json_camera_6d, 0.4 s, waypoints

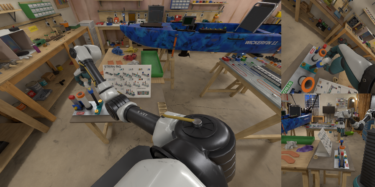R -353 -63 613, 0 68 73, -100 1 -1, 21, tips 15 29 124, 24 64 125, 6 65 125, -10 43 56, -22 42 51. Base. Head -41 47. Camera 1546, 0 -68 -73
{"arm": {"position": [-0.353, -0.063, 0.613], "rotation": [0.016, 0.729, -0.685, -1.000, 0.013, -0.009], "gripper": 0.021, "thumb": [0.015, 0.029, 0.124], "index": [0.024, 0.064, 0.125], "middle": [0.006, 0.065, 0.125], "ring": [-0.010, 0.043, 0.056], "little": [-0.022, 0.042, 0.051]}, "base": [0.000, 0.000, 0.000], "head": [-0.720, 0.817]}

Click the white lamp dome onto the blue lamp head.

{"arm": {"position": [-0.355, -0.062, 0.613], "rotation": [0.015, 0.730, -0.683, -1.000, 0.010, -0.011], "gripper": 0.006, "thumb": [0.017, 0.047, 0.118], "index": [0.023, 0.056, 0.123], "middle": [0.005, 0.057, 0.121], "ring": [-0.010, 0.044, 0.055], "little": [-0.022, 0.042, 0.051]}, "base": [0.000, 0.000, 0.000], "head": [-0.717, 0.818]}
